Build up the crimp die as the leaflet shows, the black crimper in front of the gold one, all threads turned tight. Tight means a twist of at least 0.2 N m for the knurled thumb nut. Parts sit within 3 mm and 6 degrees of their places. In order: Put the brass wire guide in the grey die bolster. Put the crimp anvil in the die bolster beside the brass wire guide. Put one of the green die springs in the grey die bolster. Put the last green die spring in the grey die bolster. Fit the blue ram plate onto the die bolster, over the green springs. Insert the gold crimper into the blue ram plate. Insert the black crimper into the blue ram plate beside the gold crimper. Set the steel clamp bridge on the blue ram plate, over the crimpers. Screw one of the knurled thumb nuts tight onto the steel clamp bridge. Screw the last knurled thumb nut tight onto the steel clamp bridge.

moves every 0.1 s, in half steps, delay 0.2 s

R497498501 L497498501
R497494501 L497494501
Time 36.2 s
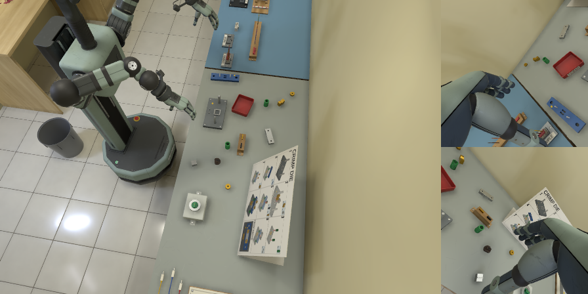C564 R457738406500600500597500475081t513490603i518589604m503590605r489590602e370682387 L479721511500600500403501524081t513510603i518411604m503411605r489410602e409683563

R497482501e504484501 L497482501e502484497
R497466501e503468499 L497464501e504466498
R497452501e502456501 L497450501e502454497
R497446501e502454504 L497446501e500454493
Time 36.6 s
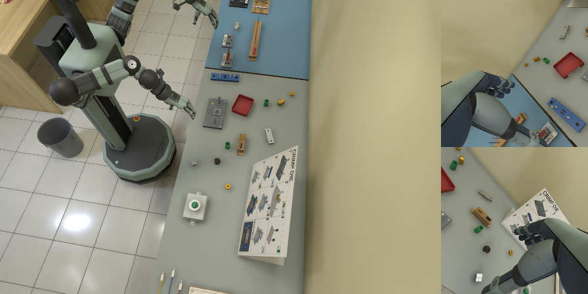C564 R457734406500600500597500475081t513490603i518589604m503590605r489590602e370679387 L479717511500600500403500525081t513510603i518411604m503411605r489410602e409679563

R497448501e502456504 L497450501e502454494
R498454499e503458502 L497456501e502456497
R498458499e503458499 L498460499e503458499
R498458499e503458499 L498458499e504458498
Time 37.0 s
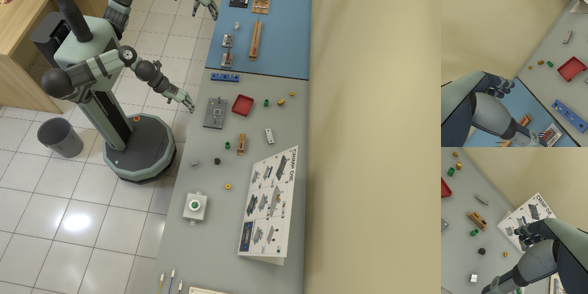C564 R457723406500600500597500475081t513490603i518589604m503590605r489590602e370669387 L479706511500600500403500524081t513510603i518411604m503411605r489410602e408669562

R497460501e503460499 L497460501e504460501
R497470501e505464496 L497470501e505464503
L496484499
L497496501
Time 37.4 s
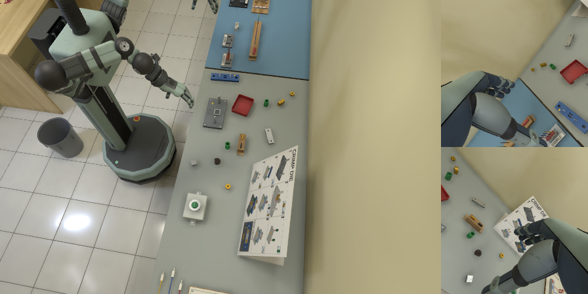C564 R457715406500600500597500475081t513490603i518589604m503590605r489590602e370660387 L479699511500600500403500525081t513510603i518411604m503411605r489410602e409661563

hold
hold
hold
hold
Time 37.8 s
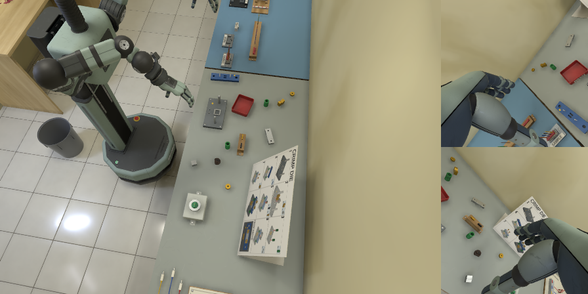C564 R457715406500600500597500475081t513490603i518589604m503590605r489590602e370660387 L479698511500600500403500524081t513510603i518411604m503411605r489410602e409660563

Lr500501500
Li501500500m501500500r500517501
Li502500500r501544490
Lm502500500r502553464
Lr502537456
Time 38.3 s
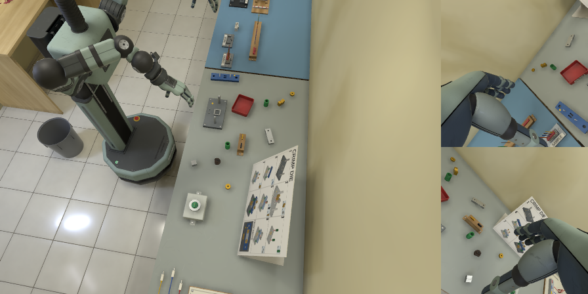C564 R457715406500600500597500475081t513490603i518589604m503590605r489590602e370660387 L479698511500600500403500524081t513510603i518411604m504411605r489420603e409660563

hold
hold
Lr500500495
Lr500499496
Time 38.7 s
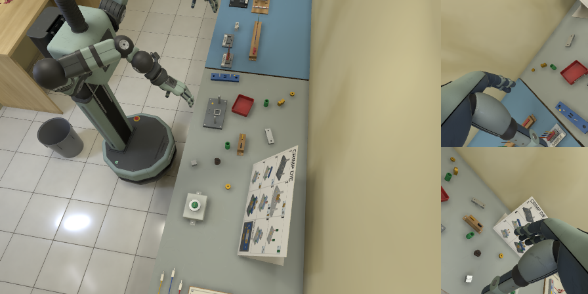C564 R457715406500600500597500475081t513490603i518589604m503590605r489590602e370660387 L479698511500600500403500524081t513510603i520411604m505411605r492467560e409660563

B504499497
B512496493
B521492487
B528489482
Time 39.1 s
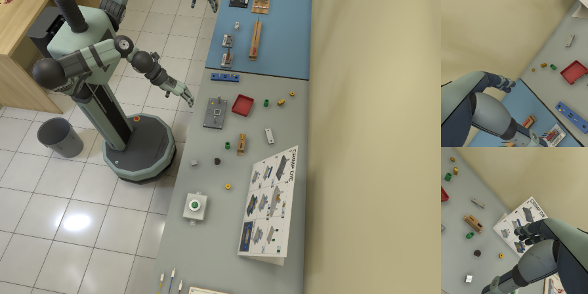C564 R457715406500600500597500475081t513490603i518589604m503590605r489590602e371660385 L479698510501600500403501525081t513511603i520411604m505411605r492466555e411660561

B536486477
B542484473
B547482470
B550481467
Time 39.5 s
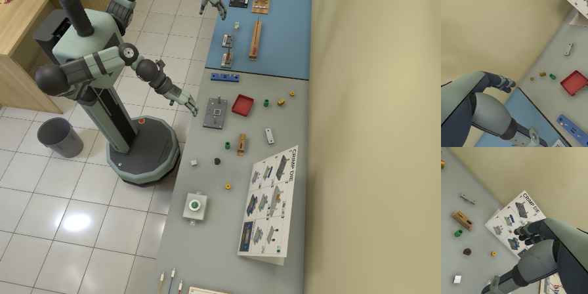C564 R464715391500600500595500469081t513490603i518589604m503590605r489590602e377660374 L492698494500600500405500530081t513511603i520411604m505411605r492466555e429660547

B553479466
B555478464
B555479464
B554480465
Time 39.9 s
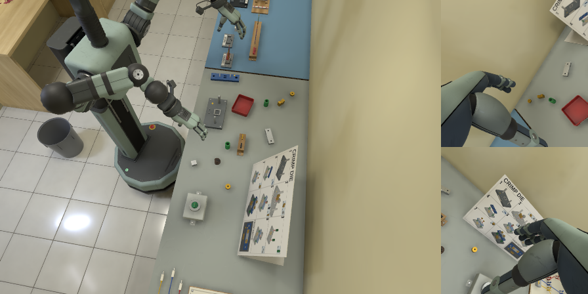C564 R473715366500600500592500460081t513490603i518589604m503590605r489590602e385660357 L511698465500600500408500540081t513511603i520411604m505411605r492466555e453660524

B552480467
B547481470
B542483472
B536486476
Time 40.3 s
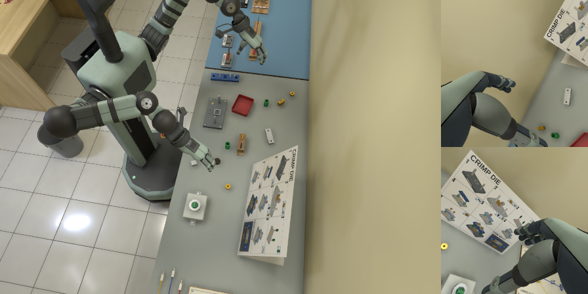C564 R480716338500600500587500451081t513490603i518589604m503590605r489590602e391660339 L528699433500600500413500549081t513511603i520411604m505411605r492466555e476660499

B530489481
B523492486
B514495491
hold
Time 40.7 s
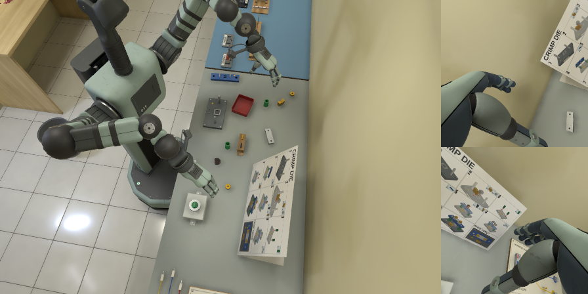C564 R482715319500600501584500445081t513490603i518589604m503590605r489590602e393660328 L536698411500600500416500554081t513511603i520411604m505411605r492466555e487660483

hold
hold
hold
hold
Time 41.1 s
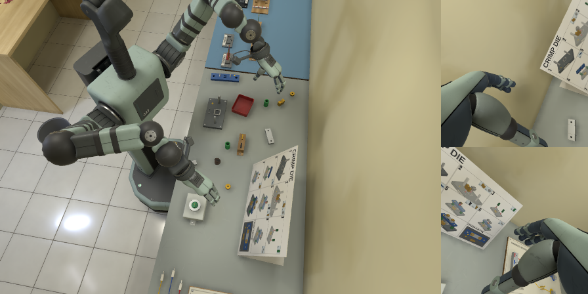C564 R482715317500600500583500445081t513490603i518589604m503590605r489590602e393660327 L537698408500600500417500555081t513511603i520411604m505411605r492466555e489660481

hold
hold
hold
hold
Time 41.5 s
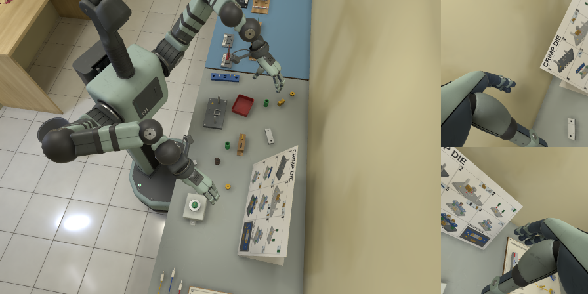C564 R483715317500600500583500444081t513490603i518589604m503590605r489590602e394660327 L538699408500600500417500555081t513511603i520411604m505411605r492466555e489660480

hold
hold
R486500488 L506512509500502500500t500497501i500506501m500503500
R471500478 L514526522500504500500t500493501i500510501m500507500
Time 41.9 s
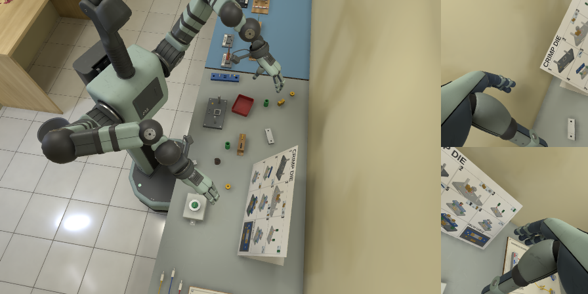C564 R482715317500600500583500445081t513490603i518589604m503590605r489590602e394660327 L537698409500600500417501555081t513511603i520411604m505411605r492466555e489660481

R453500466 L522542539500506500500t500490501i500512501m500510500
R440498457 L526554554500508500500t500489500i500511500m500511500
R431498451 L532566563500510500500t500490500i500510500m500511500
R431498449 L537572566500512500500t500490500i500510500m500511500
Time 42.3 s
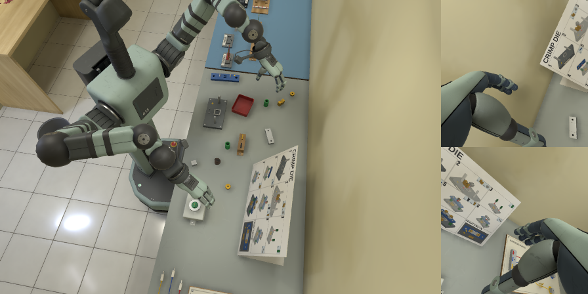C564 R476716312500600500583500445081t513490603i518589604m503590605r489590602e385662324 L542705414500600500418500558069t513502605i520423606m505419605r492466555e492666488

R432500447e445534475 L540574566500512500500i500504500m500511500
R432502447e449544468 L543574565500512500500t500494500i500504500m500505500
R439500451e455540474 L541572564500512500500t500496500i500503500m500504500
R446498459e462530484 L540572566498512499500t500496500m500502500
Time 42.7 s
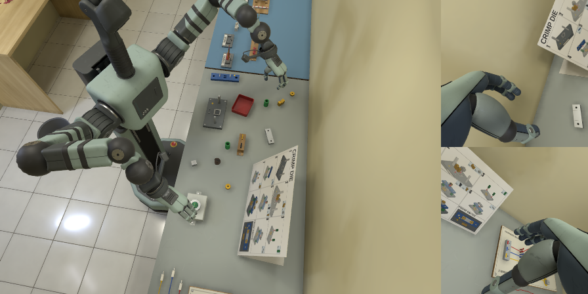C564 R462715301500600500583500445081t513490603i518589604m503590605r489590602e372669318 L550720428500600500424500564047t513492605i520432606m505432605r492466555e495679500

R459498472 L539572567498510499500
R472498484 L541574568500510500500t501487498i500507499m500507498r500500499
R487500491 L540574566500510500500t500498500i501500500m500501500r500500501
R495500497 L538578562500510500500i500499500r500500501
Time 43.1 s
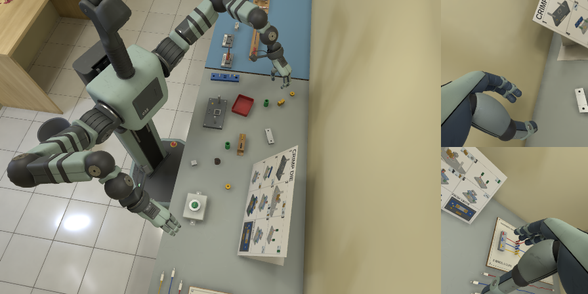C564 R452715293501600500583500444081t513490603i518589604m503590605r489590602e365674316 L559736441500600499429501571040t513487605i520435606m505435605r492466555e496691508

L536580558500510500500m500497501
L532582556501510498500
L529586551501510498500
L525590546500508500500t500501500
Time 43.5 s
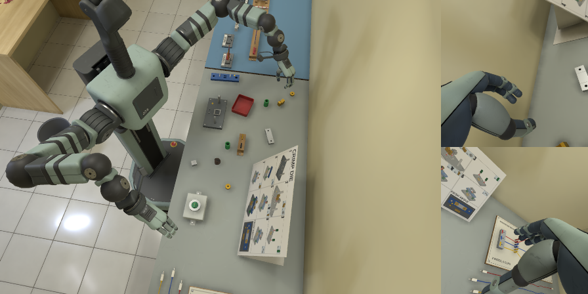C564 R451715292500600500583500444081t513490603i518589604m503590605r489590602e365675316 L568753454500600500435500576037t513485604i520436605m505436605r492466556e497699511

L524594540500506500500
L520598535498506499500
L515598527
L510596521500502500500
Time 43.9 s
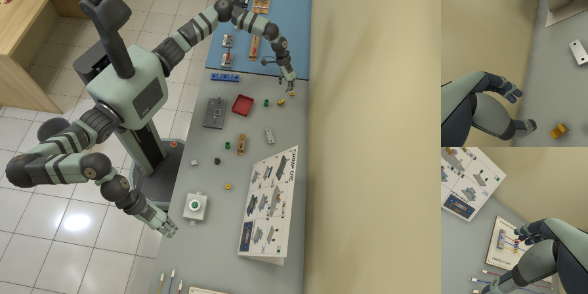C564 R451715292500600500583500444081t513490603i518589604m503590605r489590602e365674316 L574772463500600500439500579038t513486605i520436605m505435605r492466556e500704509

L505586513500502500500
L503570507
L499550504
L497530501
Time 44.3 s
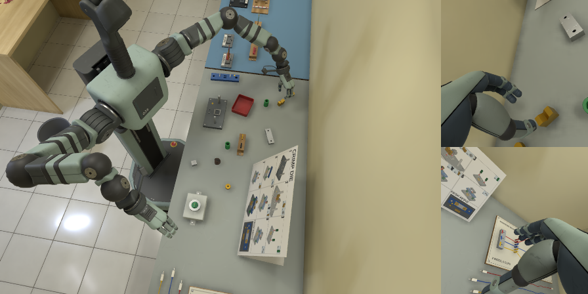C564 R451715292500600500583500444081t513490603i518589604m503590605r489590602e365674316 L576792467499600500441500581038t513486605i520436605m505435605r492466556e504710504

L496514499
hold
hold
hold
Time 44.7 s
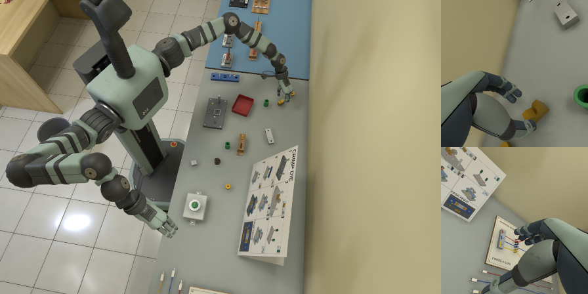C564 R451715292500600500583500444081t513490603i518589604m503590605r489590602e365674316 L576798467500600500441500581038t513486605i520436605m505435605r492466556e505712503

hold
hold
R496498499 L497494501
hold
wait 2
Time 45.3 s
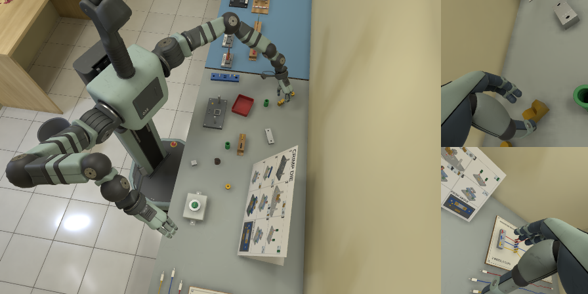C564 R451715292500600500583500444081t513490603i518589604m503590605r489590602e365674316 L576798467500600500441500581038t513486605i520436605m505435605r492466556e505712503

hold
L498510499501500498500t500496500i500504500m500504500
L499522497t500495500i500505500m500505500
L499530497t500495500i500505500m500505500
L499532497t500495500i500505500m500505500
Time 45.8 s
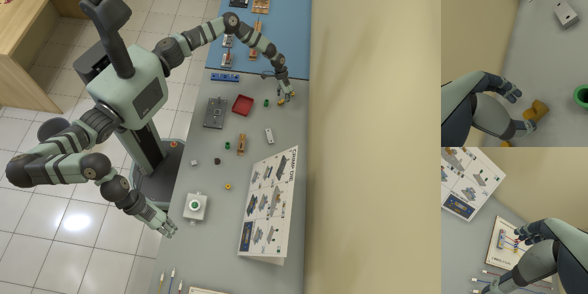C564 R451715292500600500583500444081t513490603i518589604m503590605r489590602e365674316 L576799467500600500441500581035t513485605i520438605m505437605r492466556e506713502

L499526497t500496500i500505500m500505500
L498518499t500496500i500505500m500505500
L497510501t500495500i500505500m500505500
L497506501t500495500i500505500m500505500
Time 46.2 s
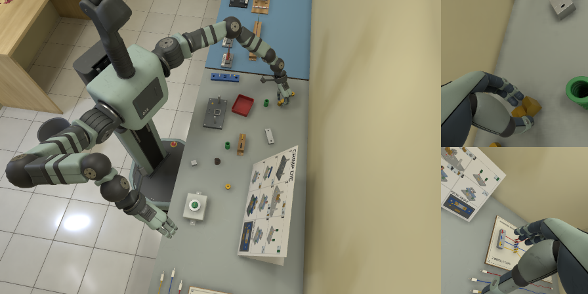C564 R451715292500600500583500444081t513490603i518589604m503590605r489590602e365674316 L577806467500600500441500581023t513479605i520444605m505444605r492466556e507717500

Lt500495500i500506500m500505500
Lt500495500i500506500m500505500
Lt500497499i500502499m500501499
Lt501491497i499503498m500503498r500500498
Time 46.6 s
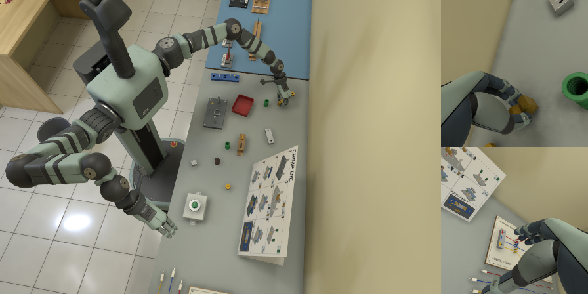C564 R451715292500600500583500444081t513490603i518589604m503590605r489590602e365674316 L577807467500600500441500581014t513475605i520449606m505449606r492466556e507717499

Lt501485495i499505497m499505497
Lt501485495i499507498m499506497r500500497
L497488501m500507497
L497472501r500500498e493490510
